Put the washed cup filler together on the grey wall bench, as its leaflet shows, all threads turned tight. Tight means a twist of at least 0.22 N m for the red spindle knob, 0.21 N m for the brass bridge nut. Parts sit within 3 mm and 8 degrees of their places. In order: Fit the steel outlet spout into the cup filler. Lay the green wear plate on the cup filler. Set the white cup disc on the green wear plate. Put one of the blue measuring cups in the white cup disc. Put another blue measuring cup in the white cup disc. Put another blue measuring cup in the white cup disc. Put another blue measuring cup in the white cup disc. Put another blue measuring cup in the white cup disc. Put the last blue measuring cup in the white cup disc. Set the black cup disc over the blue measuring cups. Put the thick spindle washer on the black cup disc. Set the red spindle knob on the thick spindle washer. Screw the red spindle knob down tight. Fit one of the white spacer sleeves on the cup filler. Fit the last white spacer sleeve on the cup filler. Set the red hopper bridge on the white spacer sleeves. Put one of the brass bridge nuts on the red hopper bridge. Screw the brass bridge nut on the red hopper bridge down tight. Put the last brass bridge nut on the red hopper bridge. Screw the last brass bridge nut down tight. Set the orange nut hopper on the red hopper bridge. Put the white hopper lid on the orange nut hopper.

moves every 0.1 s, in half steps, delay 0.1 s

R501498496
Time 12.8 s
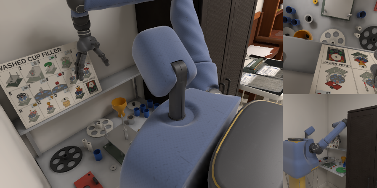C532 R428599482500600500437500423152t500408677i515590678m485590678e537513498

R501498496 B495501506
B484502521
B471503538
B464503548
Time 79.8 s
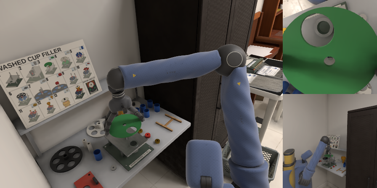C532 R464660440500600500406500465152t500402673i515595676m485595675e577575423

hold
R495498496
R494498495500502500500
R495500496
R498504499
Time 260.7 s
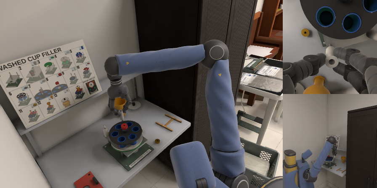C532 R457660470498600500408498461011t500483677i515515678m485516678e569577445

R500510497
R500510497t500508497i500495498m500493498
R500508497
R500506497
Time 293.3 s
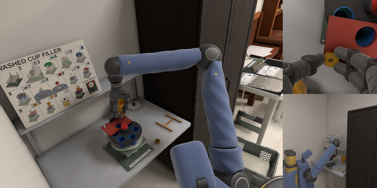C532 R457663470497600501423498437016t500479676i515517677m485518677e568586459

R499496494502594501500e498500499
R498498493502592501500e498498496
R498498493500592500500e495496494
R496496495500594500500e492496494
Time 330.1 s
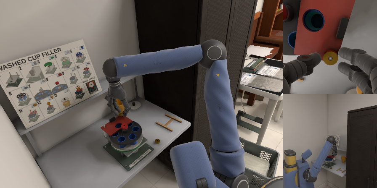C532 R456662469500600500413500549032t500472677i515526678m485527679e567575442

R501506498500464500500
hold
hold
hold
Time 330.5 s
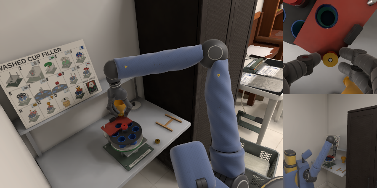C532 R456663469500600500404500528032t500472677i515526678m485527679e567575441

R500500497
R500506497
R500508497
R500508497
R500498497
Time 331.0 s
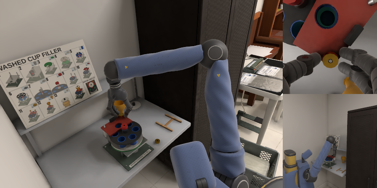C532 R456664469500600500404500529032t500472676i515526677m485527679e567575442

Ri500501501
hold
hold
hold
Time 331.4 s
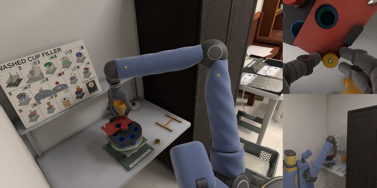C532 R456664469500600500404500529032t500472677i515526678m485527679e568575442

hold
R498498499t500505500i500495500m500494499
R498498499500502500500
R500498497500504500500t500505500i500495500m500494500
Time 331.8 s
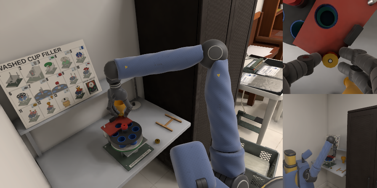C532 R456664469500600500404500529026t500475677i515524678m485523678e568576443

Rt500500499i500495500m500495500
R500498497501504498500t500499500i500495500m500495500
R500498497500506500500i500495500m500499500
R498498496500514500500i500495500
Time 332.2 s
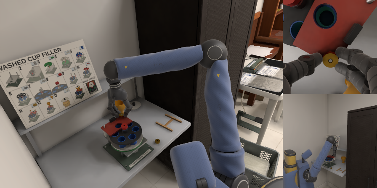C532 R456664469500600500405500532022t500474677i515518678m485520679e567576443

R500498497502522501500i500495500
R500498497502526501500t500505499i500497499m500495499
R500498497500528500500t500513495i500493496m500489496
R500498497500528500500t500519492i500487494m500483494e495504506
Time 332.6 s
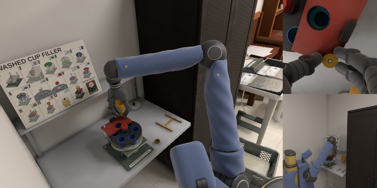C532 R456664469500600500413500550019t500477676i515515678m485520679e567577446

R500498497500526500500t500519492i500486494m500482493
R501496498500528500500m500482493
R501496498500528500500i500489495m500481493
R501496498501528498500
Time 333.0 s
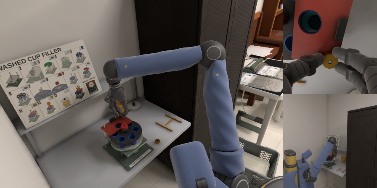C532 R456664469500600500425500566016t500478675i515513677m485520678e567578447

R501496498501526498500i500489496
R501496498500518500500
hold
hold
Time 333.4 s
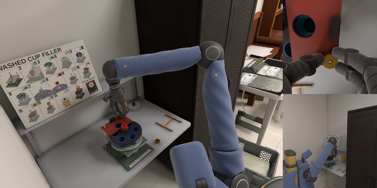C532 R456664469500600500434500575016t500478675i515513677m485520678e567579449

hold
R500498497500500500500
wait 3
R500498497500500500500
hold
hold
Ri500491496m500480492
Rt500512496i500494498m500486495
R501496498t500504499i500498499m500496499
R504496498500500500500t500499500i500501500m500501500
R504496498500496500500t500498500i500502500m500502500
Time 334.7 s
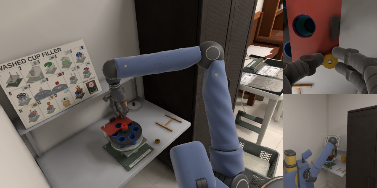C532 R456664469500600500433500574018t500477676i515514677m485522679e567579449

R501494498500490500500t500497500i500503500m500503500
R501486498500476500500t500496500i500504500m500504500
R502482497500456500500t500495500i500510500m500504499
R502492497501434498500t500497500i500511500e499484472
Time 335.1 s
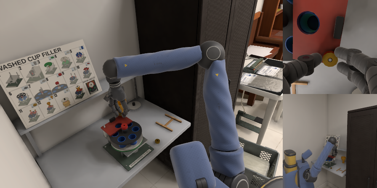C532 R456662469500600500420500559028t500473676i515520678m485526679e567578446

R500506497501428498500t500500501i500507500e498486476
R500506497500454500500
Rt500501500
hold
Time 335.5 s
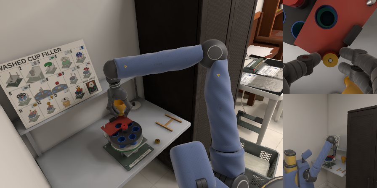C532 R457663469500600500404500529032t500472677i515527678m485527678e568576443

R498498496500500500500
R498498496
R500500497
R500504497
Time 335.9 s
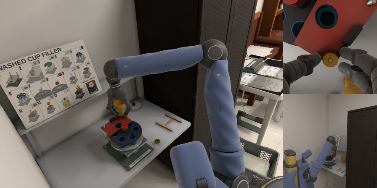C532 R456663469500600500404500529032t500472676i515527678m485527678e568576443

R500506497
R500508497
R500498497
Rt500499501i500500501
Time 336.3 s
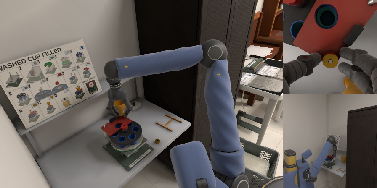C532 R456664469500600500404500529032t500473676i515527677m485527678e568576444

hold
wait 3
R500498497t500504500i500497500m500497500
R500498497501502498500t500505500i500495500m500495500
R500498497501504498500t500506500
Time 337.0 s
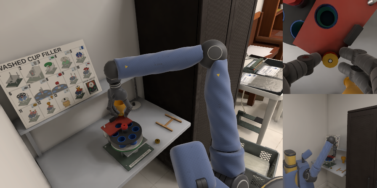C532 R456664469500600500404500529027t500475677i515524678m485525678e567576443

R500498497500504500500t500505500i500495500m500495500
Rt500500499i500495500m500495500
R500498497502504501500t500500499i500495500
R498498496502514501500i500495500m500501500
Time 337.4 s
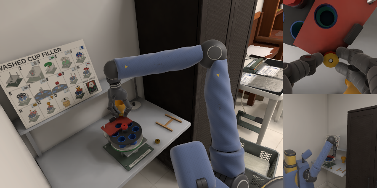C532 R456664469500600500405500532021t500476677i515519678m485520678e567576444

R498498496500524500500i500495500m500501500
R500498497500526500500i500499500
R500498497500526500500t500507498i500496498m500493498
R500498497500528500500t500512496i500493497m500490497
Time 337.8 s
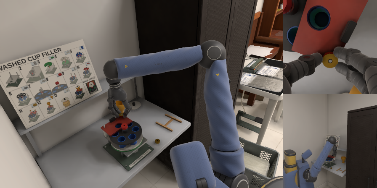C532 R456664469500600500413500549020t500476676i515516678m485521678e567578447

R498498499500528500500t500510497e495504506
R500498500500528500500t500511496i500493497m500489496
R501498498501528498500t500513495i500492497m500488496
R501498498501528498500t500514495i500492497m500485495
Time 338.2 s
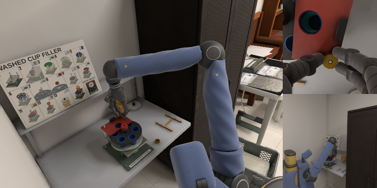C532 R456664469500600500425500566016t500478676i515513677m485521678e567579448

R501496498500526500500t500516494i500491496m500483494
R503496500500516500500t500517493i500490496m500481493
hold
Rt500518493m500480493
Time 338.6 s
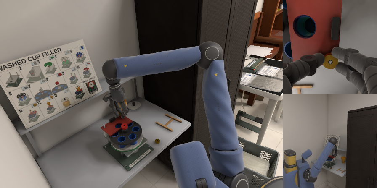C532 R456664469500600500433500575015t500479676i515512677m485521678e566579449

hold
R500498497500500500500
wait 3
R500498497500500500500
hold
hold
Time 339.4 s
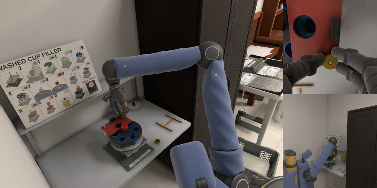C532 R456664468500600500433500574015t500479676i515511676m485521678e566580449

hold
Rt500517493i500493497
R501498498t500508497i500497499m500490497
R503496500t500499500i500501500m500500501
R504496501500498500500t500498500i500502500m500502500
R503494500500492500500t500498500i500503500m500503500
R503486500500476500500t500497500i500503500m500503499
R503480500500460500500t500495500i500511500m500504499
